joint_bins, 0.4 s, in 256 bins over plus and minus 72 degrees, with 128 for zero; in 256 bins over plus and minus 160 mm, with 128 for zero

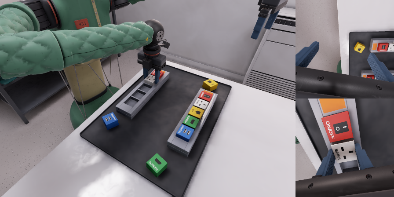R joints 102 29 -101 121 96 -81 -14, 598 17 58, 0 -1 -100, 97 24 0, 44. L joints 114 45 -101 84 106 -97 39, 867 314 268, 0 0 -100, 0 -100 0, 110. Torso joints 445. Camera 1040 -421 538, -52 49 -70, 69 72 -1

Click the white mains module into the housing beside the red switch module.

128 128 126 128 127 129 128 78 128 128 128 127 128 128 128 255 128
